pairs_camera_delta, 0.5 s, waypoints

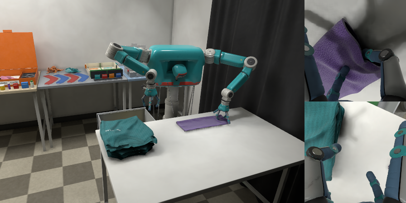R -11 25 1539, -3 92 38, 100 5 -5, 69, tips 0 -41 123, 90 0 114, 0 41 123, -92 0 112. L 549 137 1788, -11 93 36, 92 -4 38, 36, tips 0 24 123, 97 0 108, 0 -25 123, -96 0 109. Base. Camera 1615, 3 -92 -39

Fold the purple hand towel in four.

R: position x=+0 y=+0 z=+0 index index_x=+4 index_y=+0 index_z=-3 middle middle_x=+0 middle_y=+0 middle_z=+0 ring ring_x=-4 ring_y=+0 ring_z=-4 | L: position x=+0 y=+1 z=+1 rotation rx=+0.1 ry=+0.0 rz=+0.0 grip=-36 thumb thumb_x=+0 thumb_y=-22 thumb_z=-10 index index_x=-7 index_y=+0 index_z=+6 middle middle_x=+0 middle_y=+30 middle_z=-15 ring ring_x=+6 ring_y=+0 ring_z=+5 | base forward=+0 left=+0 turn_left=+0.0
